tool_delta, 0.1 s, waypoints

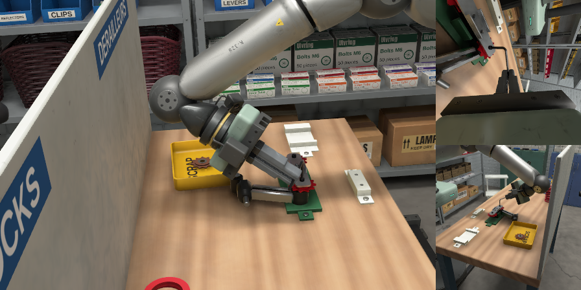R 90 440 742, 81 50 -30, 47 -86 -17, 3. Camera 529, -3 46 89, 100 6 0

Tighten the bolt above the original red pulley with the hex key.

R501495497500492505497
